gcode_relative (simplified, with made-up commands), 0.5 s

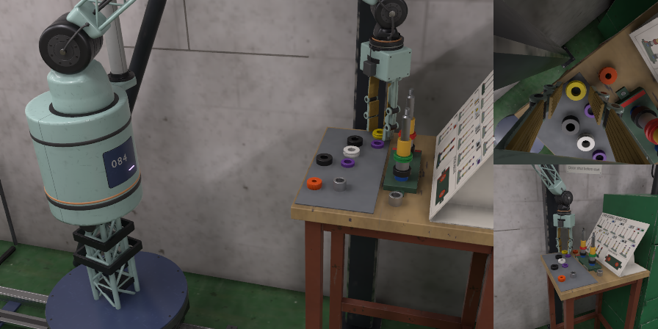R 776 396 894, 0 -1 -100, 85 -53 0, 59. Base. Camera 1267 -1086 1653, -47 73 -49, 86 51 -5

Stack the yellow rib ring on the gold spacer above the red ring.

G91 G1 X0.2 Y0.1 Z-2.9 A0.0 B0.0 C0.0 S37.1
